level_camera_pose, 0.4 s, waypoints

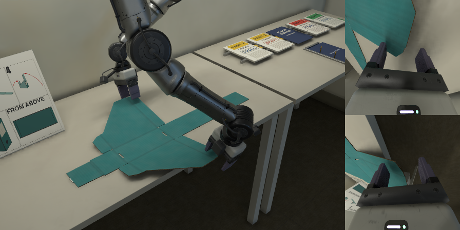R 147 737 871, -24 93 28, 60 37 -71, 70. L -165 736 1238, 24 93 -28, -60 37 71, 70. Base. Camera 781, 0 56 83, 100 0 0
R537684468476593528560537429070 L459684560524593472440537571070 B500500500

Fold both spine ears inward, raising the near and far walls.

R532684477476593529560538429070 L468684554524593471440538571070
